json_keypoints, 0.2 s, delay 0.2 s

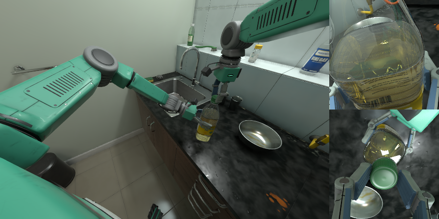R 571 -4 277, -1 0 -100, 90 44 -1, 36. L 571 -11 139, 10 -96 -26, -99 -10 0, 78. Base. Camera 122 37 538, 70 31 -65, 41 -91 0
{"right": {"points": [571.7, -4.1, 397.3, 545.8, -16.6, 277.5, 595.8, 8.0, 277.1]}, "left": {"points": [559.6, 104.6, 170.3, 522.8, -15.6, 139.0, 619.9, -5.6, 138.6]}, "base": [0.0, 0.0, 0.000]}

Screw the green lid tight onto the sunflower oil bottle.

{"right": {"points": [571.7, -4.3, 395.8, 549.0, -6.7, 275.8, 594.7, -1.8, 275.8]}, "left": {"points": [558.8, 103.8, 169.8, 525.1, -16.5, 138.5, 617.9, -6.1, 138.1]}}
